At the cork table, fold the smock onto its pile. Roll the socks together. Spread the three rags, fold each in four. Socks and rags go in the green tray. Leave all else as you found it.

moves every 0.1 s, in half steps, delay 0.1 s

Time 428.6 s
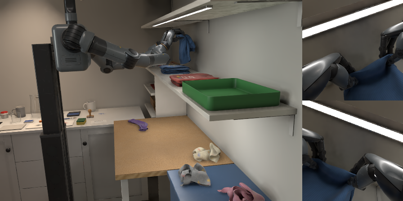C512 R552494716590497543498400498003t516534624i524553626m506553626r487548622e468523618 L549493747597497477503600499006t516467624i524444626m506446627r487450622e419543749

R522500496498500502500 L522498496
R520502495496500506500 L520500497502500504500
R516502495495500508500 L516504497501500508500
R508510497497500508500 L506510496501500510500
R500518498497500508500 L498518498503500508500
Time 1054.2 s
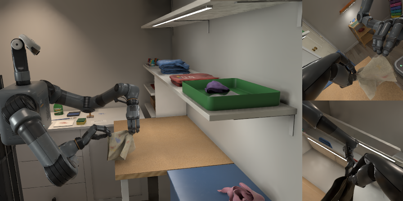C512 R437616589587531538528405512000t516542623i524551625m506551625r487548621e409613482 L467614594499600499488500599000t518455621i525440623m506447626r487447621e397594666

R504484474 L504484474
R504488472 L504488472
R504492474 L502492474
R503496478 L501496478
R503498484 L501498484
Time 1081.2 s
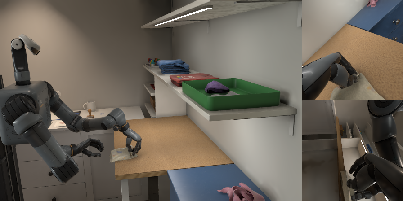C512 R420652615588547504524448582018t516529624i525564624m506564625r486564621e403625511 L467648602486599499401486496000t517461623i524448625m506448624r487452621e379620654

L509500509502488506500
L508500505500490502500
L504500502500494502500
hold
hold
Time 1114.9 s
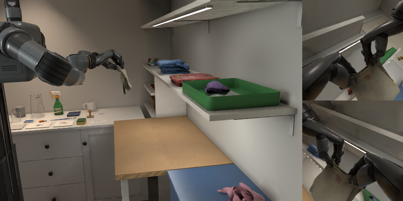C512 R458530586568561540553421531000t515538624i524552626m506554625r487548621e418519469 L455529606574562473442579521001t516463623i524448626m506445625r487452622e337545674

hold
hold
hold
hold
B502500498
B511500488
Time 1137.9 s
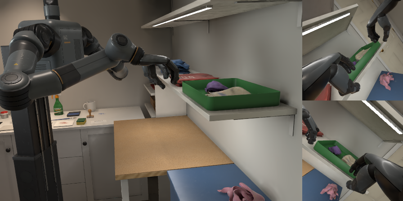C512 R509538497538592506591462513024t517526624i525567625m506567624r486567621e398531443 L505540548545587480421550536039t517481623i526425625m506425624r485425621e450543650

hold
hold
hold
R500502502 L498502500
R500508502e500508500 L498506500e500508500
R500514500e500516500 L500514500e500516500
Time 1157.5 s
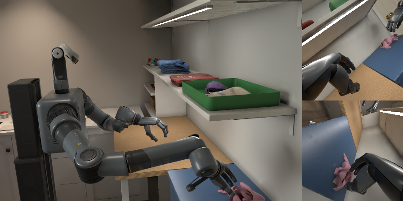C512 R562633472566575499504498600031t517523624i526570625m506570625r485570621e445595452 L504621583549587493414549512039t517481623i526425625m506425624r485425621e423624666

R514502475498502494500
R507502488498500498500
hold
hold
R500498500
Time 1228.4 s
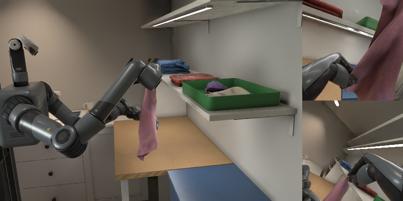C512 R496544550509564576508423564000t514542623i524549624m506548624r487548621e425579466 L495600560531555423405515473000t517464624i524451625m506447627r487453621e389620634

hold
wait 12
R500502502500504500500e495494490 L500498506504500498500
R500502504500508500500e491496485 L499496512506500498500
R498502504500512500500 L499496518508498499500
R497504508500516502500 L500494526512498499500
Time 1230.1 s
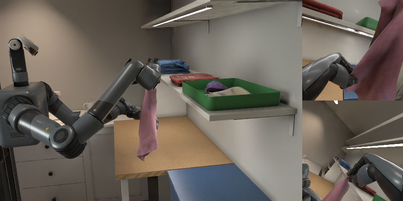C512 R496544550512564576510423563000t514542623i524549624m506548624r487548621e424578464 L495600562531557424405516473000t517464624i524451625m506447627r487453621e389620635

R499506510500522502500 L500492532516498499500
R499508512498524500500 L500490536518496499500
R497510512498526500500 L499490538518496497500e506480530
R497510512500526502500 L499490538518498497500e504480530
R499510512500526502500 L499490538518498497500e504482526
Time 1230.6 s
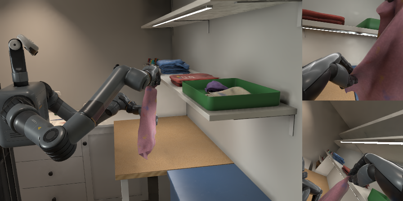C512 R497546553525565572523424561000t515542623i524549624m506548624r487548621e419577457 L495598570535567434406522473000t517464624i524451625m506447627r487453621e390616642

R499510512498526500500 L499488538518496497500
R499510512496526500500 L499490538518496497500
R499510512498526500500 L500490536518498497500
R497512514498524500500 L499490538518498497500
R497514514498524500500 L499488538518496497500
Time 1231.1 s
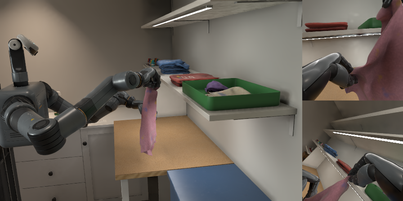C512 R497549556543567561539425554000t515543623i524549625m506548624r487548621e413568451 L495596582539577449408530475000t517464624i524451625m506447627r487453621e390612648

R501514514496526498500 L502488536518496497500
R503512512496526498500 L501488538518498497500
R501512512496526500500 L499490538518498495500
R501514512496526500500 L499488538518498495500
R501514514496526498500 L500488536516498495500
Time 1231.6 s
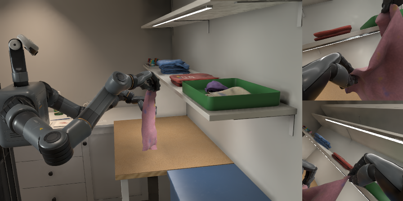C512 R497553559555568549550427547000t515543623i524549625m506548624r487548621e417580456 L495593592542583463410536478000t517464624i524451625m506447627r487453621e390608654

R501516512494526498500 L500486536516498495500
R501516512494526500500 L500488536518498495500
R501518514494526500500 L500486536518498495500
R503516514492524497500 L500486536516498495500
R503518512492524497500 L500486536516498495500e492482524
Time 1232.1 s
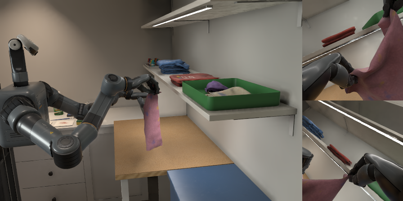C512 R498558562566569529560428536000t515543623i524549625m506548624r487548621e422588466 L495589603547586479412545483000t517464624i524451625m506447627r487453621e389604659

R503520512492526499500 L502486536517498493500e490480523
R503518512492524499500 L502486534517498493500
R503516510494520500500 L500488530514498495500
R501514508494518500500 L498490524512500497500
R500510506496514500500 L499492518508500497500
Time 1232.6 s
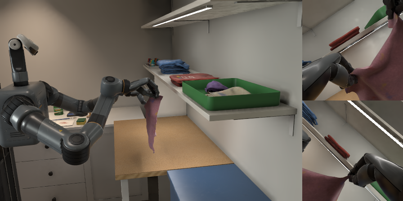C512 R500563564571570510566430526000t515543623i524549625m506548624r487548621e427589475 L496586613552585493415551489000t517464624i524451625m506447627r487453621e387599665

R500508504496510500500 L499494514506500496500
hold
hold
hold
hold
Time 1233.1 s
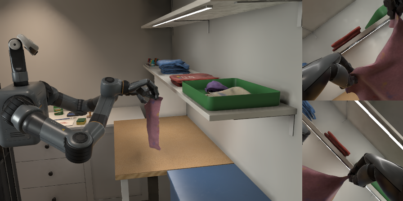C512 R500564565571570504567430524000t515543623i524550625m506548624r487548621e429590479 L496585616554584496416553491000t516464624i524451625m506447627r487453621e385598666

hold
hold
hold
R500500500
hold
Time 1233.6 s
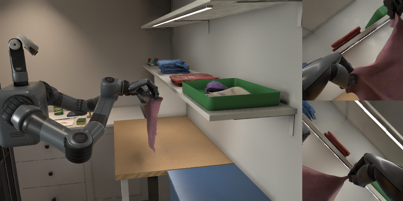C512 R500564565571570504567430524000t515543623i524550625m506548624r487548621e429589479 L496585616554584496416553491000t516464624i524451625m506447627r487453621e385598666

hold
hold
hold
hold
hold
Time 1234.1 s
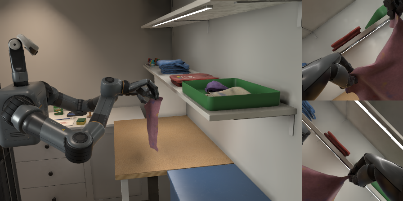C512 R500564565571570504567430524000t515543623i524550625m506548624r487548621e429589479 L496585616554584496416553491000t516464624i524451625m506447627r487453621e385598666

hold
hold
hold
hold
hold
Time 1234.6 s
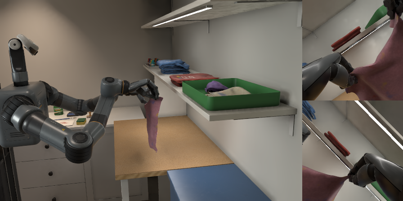C512 R500564565571570504567430524000t515543623i524550625m506548624r487548621e429589479 L496585616554584496416553491000t516464624i524451625m506447627r487453621e385598666

hold
hold
hold
hold
hold
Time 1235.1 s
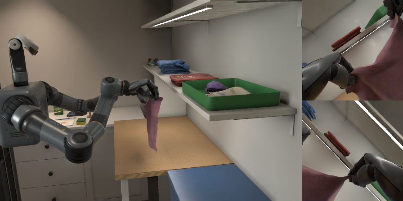C512 R500564565571570504567430524000t515543623i524550625m506548624r487548621e429589479 L496585616554584496416553491000t516464624i524451625m506447627r487453621e385598666

hold
hold
hold
hold
hold
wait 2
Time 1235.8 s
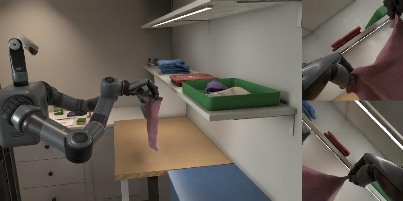C512 R500564565571570504567430524000t515543623i524550625m506548624r487548621e429589479 L496585616554584496416553491000t516464624i524451625m506447627r487453621e385598666

hold
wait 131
R506502502 L506504502
R512508505500502500500 L512508505
R520512505e504498504 L516512505502500498500
R526516508500502500500e504498506 L522516507
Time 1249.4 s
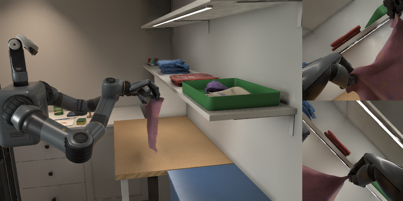C512 R501565566571570503567430524000t515543623i524550625m506548624r487548621e429590480 L497586616554584496416553491000t516464624i524451625m506447627r487453621e386599666

R529522510502502500500e503504512 L525524510502500498500
R531530512502504500500e503508514 L527530512504498498500
R531534510 L527536512
R529536510 L525538510502500498500
R525538510 L521542509500500496500
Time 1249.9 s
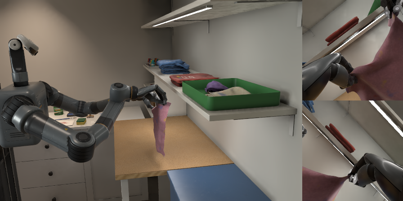C512 R510573568571570502568430521000t515543623i524550625m506548624r487548621e430591483 L505594619555584499417555492000t516464624i524451625m506447627r487453621e387600664

R520538507 L516544507500500496500
R516540505 L512546505
R512542505 L510546505500500498500
R506542502 L504548502
R498544500e490514495 L496548500500500498500e482518495
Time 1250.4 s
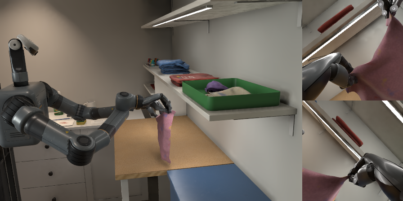C512 R515584570571570502568430522000t515543623i524550625m506548624r487548621e429595485 L509606621557582499418557492000t516464624i524451625m506447627r487453621e385605661

R484540497e489514489 L482540497500500496500
R472534496e485518487 L472536498
R464532496e483520487 L464532496500500498500
R462532495e481518487 L462530495
R464532496e483518489 L464532496500500498500
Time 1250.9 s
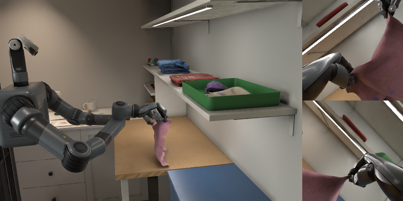C512 R509594569572570502568430522000t515543623i524550625m506548624r487548621e425599482 L503617620559581499419558492000t516464624i524451625m506447627r487453621e378611660

R466532496e483518489 L466532496
R466532496500502502500e483518489 L466534496
R466530496 L464532498
R466530496 L462532495
R464530496500500502500 L464530496500500498500
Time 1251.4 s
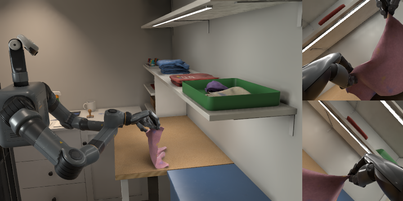C512 R500602568571570502568430521000t515543623i524550625m506548624r487548621e420605479 L494625619559580499420559492000t516464624i524451625m506447627r487453621e368617660

R464530496 L464530496
R464532496 L464530496
R464530496500500502500 L466530496
R464530496e483508489 L468528496500500498500
R462530495502500502500e483508489 L468528496
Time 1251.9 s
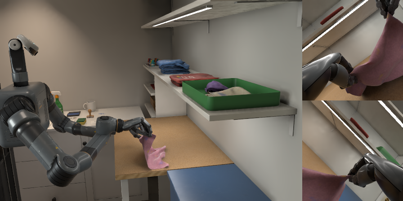C512 R489612567570571502569431521000t515543623i524550625m506548624r487548621e414609476 L483634618560580500421560492000t516464624i524451625m506447627r487453621e357622659

R462530493502502502500 L468528496
R462530493502502504500 L468526496
R464528496504500504500 L470524496e468504496
R464528496504500504500 L472522496500500498500e470504496
R464532494504500502500 L476520496e472506492
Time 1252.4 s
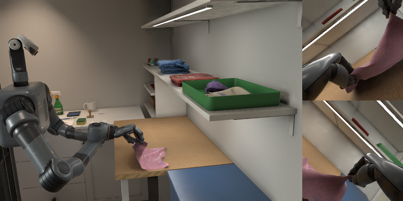C512 R480619566568573504571432519000t515543623i524550625m506548624r487548621e408612472 L476641617561579500421561492000t516464624i524451625m506447627r487453621e347624656

R464532496504500502500 L480516497
R464532496502500504500 L482512497
R464532496502502504500 L484512499
R466534494504502502500 L488510499
R468534496504500502500e481504489 L488508497
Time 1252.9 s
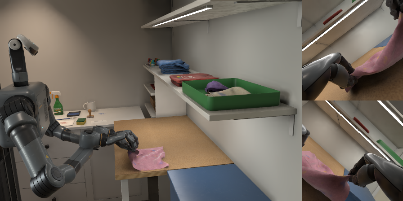C512 R469629564566575505573434517000t515543623i524550625m506548624r487548621e401616470 L470645616562579500422561492000t516464624i524451625m506447627r487453621e341625654

R468534496 L490508497
R468534494502500504500 L490508497
R466536496504500504500 L490506499
R466532496504500502500 L492504499
R466532496504500504500 L494504498
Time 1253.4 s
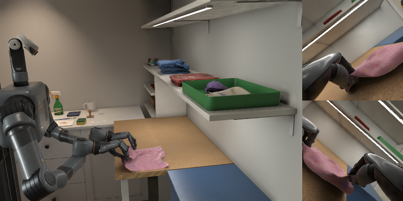C512 R460638563564576508575435515000t515543623i524550625m506548624r487548621e395618467 L467647616562579500422562492000t516464624i524451625m506447627r487453621e338626653

R466532496 L494506498
R466532496502500504500e484504495 L494504500
R468528498504500504500e486504495 L494502500
R474520498502500504500e488504497 L496502500
R480516497
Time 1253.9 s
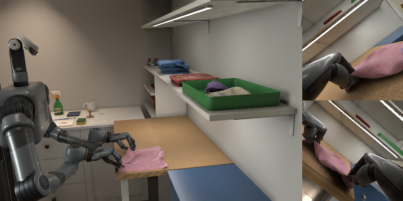C512 R451647562562578510577438513000t515543623i524550625m506548624r487548621e390619465 L466648616562579500422561492000t516464624i524451625m506447627r487453621e336626652

R488512497502502502500
L500500498
R498502500500500500500
hold
hold
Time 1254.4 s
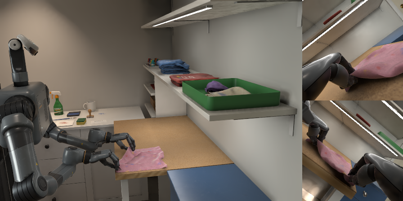C512 R448649562561579510578438513000t515543623i524550625m506548624r487548621e388620465 L466648615562579500422561492000t516464624i524451625m506447627r487453621e336626652

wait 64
Lt503474489i499512494m500510494r500496500
Lt502491496i500498499m500499496r499493500
Lt501504499i501489501m500490499r498482502
Lt500508500i501486500m500488499r499487501
Lt500510501i501487499m500490499r499492500
Lt500506501i501494500m500496499r500498499
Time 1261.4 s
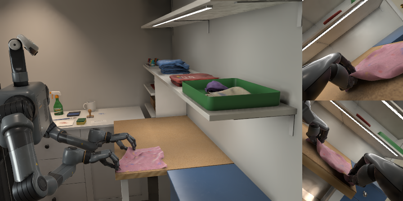C512 R448649562561579510578438513000t515543623i524550625m506548624r487548621e388620465 L466648615562579500422561492009t517466623i525441625m506439626r486438622e336626652

Lt500501500i500499500m500500499
Lm500501500
hold
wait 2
L496498500t500502500i500498500m500498500r500497500
L490498501
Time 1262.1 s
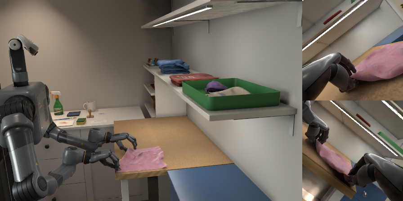C512 R448649562561579510578438513000t515543623i524550625m506548624r487548621e388620465 L466648615562579500422561492018t517470623i525436625m506436624r486436621e336626652

L486496503502500502500r500498500
L482496505504500506500
L478496506505500512500
L476494506507502519500
L480484507506506522500
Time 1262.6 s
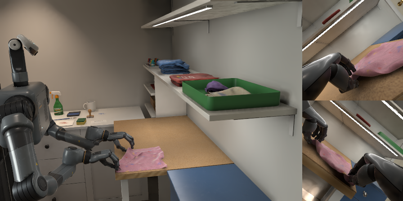C512 R448649562561579510578438513000t515543623i524550625m506548624r487548621e388620465 L460647617556583502418556494022t517472623i525434625m506434624r486434621e334624656

L483478507503510522500
L489472507501510520500e526450558
L492468505499512520500
L496468504499512522500
L500468502500512524500
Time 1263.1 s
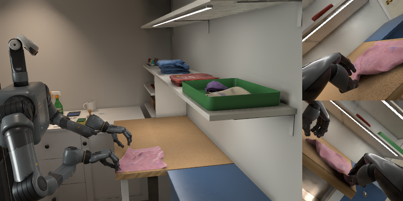C512 R448649562561579510578438513000t515543623i524550625m506548624r487548621e388620465 L456641618539592499408539503022t517472623i525434625m506434624r486434621e340612670

L506472496502514526500
L513478489504514528500
L521484483504512530500
L523486482502510528500
L521490481503508522500
